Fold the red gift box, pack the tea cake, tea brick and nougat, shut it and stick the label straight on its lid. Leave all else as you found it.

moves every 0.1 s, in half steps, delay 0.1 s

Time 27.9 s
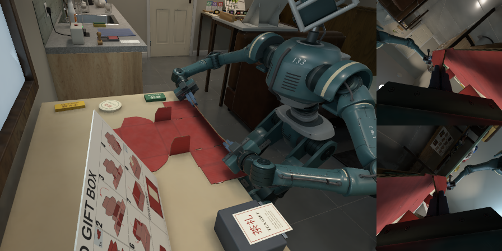C533 R519622482542529414576436516002e547598584 L544620415472527592433564461002e634597356

R494508491529516463500 L493512504502488452500
R498504492 L497508505501494475500
hold
R501504494501502494500
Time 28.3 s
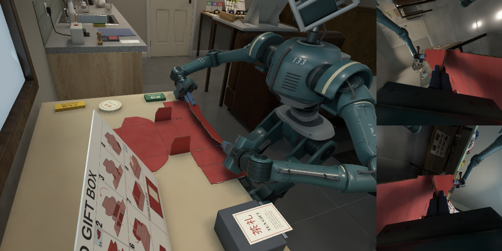C533 R518623481541536416559420495002e545596583 L543621414473535590459581457003e632595355

hold
hold
R505500497483494516500e505504503 L506504507501510522500e502504502
R510496500465486536500 L510500508499518549500
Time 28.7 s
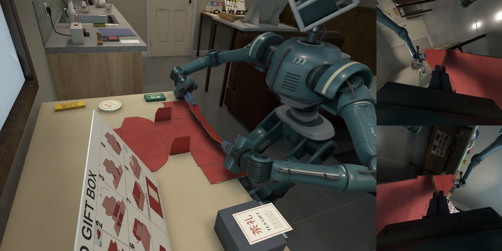C533 R518623481541534416563422499002e545596583 L543621414473533590454578457003e632595355

R515492501459480548500 L515496511497520560500
R517492502460480552500 L517494511493520563500
R521492502463482555500 L519494512488518564500
R523492503466486559500 L519494512483516563500
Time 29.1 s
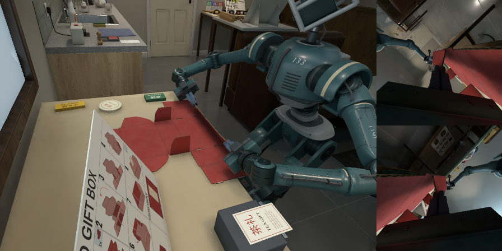C533 R520621482543527413582449525002e547599584 L545619415472526593423551462002e635597356

R525494503471492562500 L521496514479512564500
R528496504473496563500 L524498515477506564500
R530498504474498565500 L526500517475504565500
R528500504477498561510e532488532 L524502515476502559510
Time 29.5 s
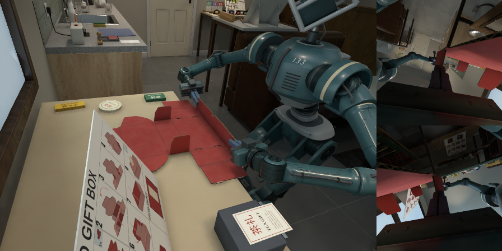C533 R525620484533526409594503535002e555598591 L551618417464526589407496463002e645597356

R518502500486498538507 L515504513485502536507
R510502498
hold
R500500502504500501500 L502500498496500499500
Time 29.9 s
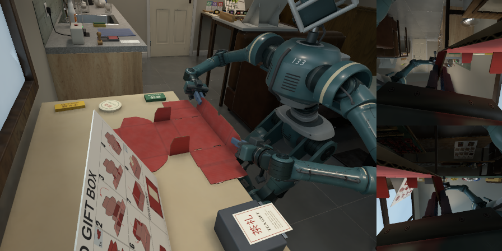C533 R528620484530525408591521535008e558597594 L552619419460525588409479464009e648597356

R498500502525500509500 L501500496475500491500
R497500505547502518500 L501500494453498484500
R495500507557504524500 L500500492442496480500
R495500507559506526500 L502500489440496479500
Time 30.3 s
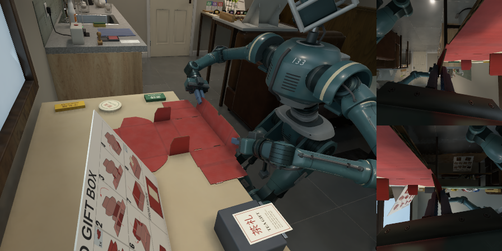C533 R527620485524553419589521540008e554590594 L553619418463553576407479469009e645590353

R494500510559506526500 L499498488440494480500
R492500510557506526500 L499498488439494483500
R490500510557506526500 L499498486439494483500e423488503
R490500510557506528500 L499498486439494483500e411486507
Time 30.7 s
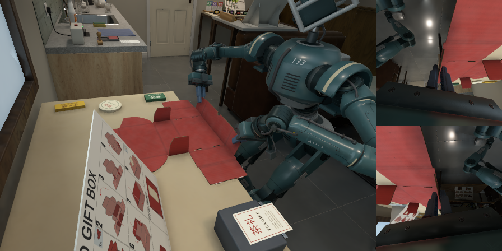C533 R526620487507585448587521546008e544587586 L553619415470585543405479475009e632586353

R490498510556506529500 L499498486439494485500
R492498510556506531500 L501496485437494485500
R492496512556508531500 L501496485437494485500
R492494512552508530500e450476415 L501494487442492486500e405472533
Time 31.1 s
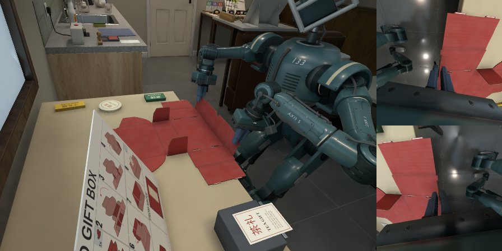C533 R524620489487597482584521550008e534586574 L553618412478597504404479480009e617584355

R495496507533506517500e470476447 L500496492463494492500e443474521
R498498502512502508492 L501498496487498497492
hold
hold
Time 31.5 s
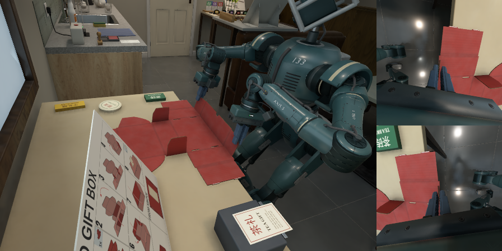C533 R523619490474597501583522551003e528583563 L553617411483597482404480481005e604580360

hold
R498502498502494500500 L498502500500506500500
R488500490506470501500e495482497 L485500499495530497500
R477496480511442504500e492468493 L469496501489558494500
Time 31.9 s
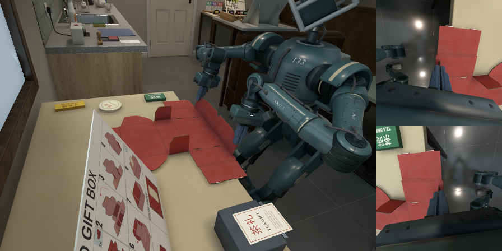C533 R522619490474597501581521554002e528583563 L552617411482597482403479485002e604580360

R474494473513430505500e492472490 L462494504486572493500
R477492468513428505500e492484481 L461494509487574495500
R482494463513426505500e491488477 L462494515487574495500
R485494460514426507500e490486475 L464496520487572495500
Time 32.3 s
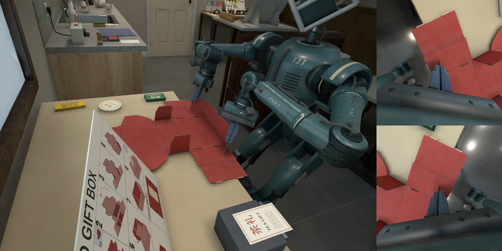C533 R517617484472596497543515589002e526577560 L545616412478596483408485537002e601578361

R493496459514428507500 L467496526487572495500
R497496460512430508500 L470498529487572497500
R503498458511430506500 L474498532487572497500
R507498457511428506500 L477500536487572495500
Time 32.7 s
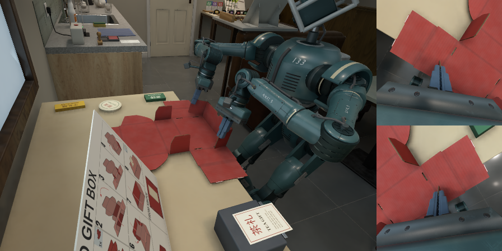C533 R516616475471595491484504599002e524575554 L537615418472595487446496584002e595575364

R513498458513428505500 L482500539487572495500
R518500461511430506500e495488477 L488502539487570495500e480488513
R523502464511428506500 L493504543487570495500e484488510
R528502467511428506500 L497504544489570494500
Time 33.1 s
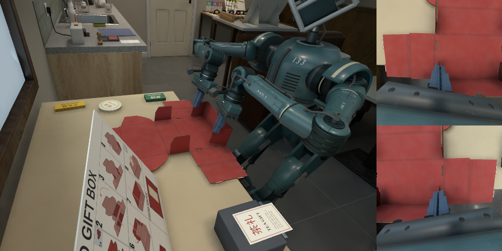C533 R518616468473595487440494580002e522573550 L535615424471595491490506599002e592574366

R532504470511428506500 L503506542489572494500
R535504474511430506500 L509506541487572495500
R538506479511430506500 L515508540487570495500
R539506483511430506500 L519508539489570494500
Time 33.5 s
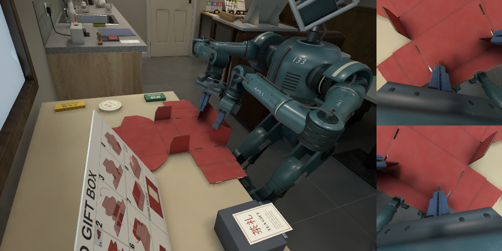C533 R525617463477596484408484537002e522572546 L536616432471596497543516589002e589572369

R543506489513428505500 L524508536486570493500
R539506491511434504500 L525508531488566492500
R527504494507458503500 L515506523493542495500
Re499494494
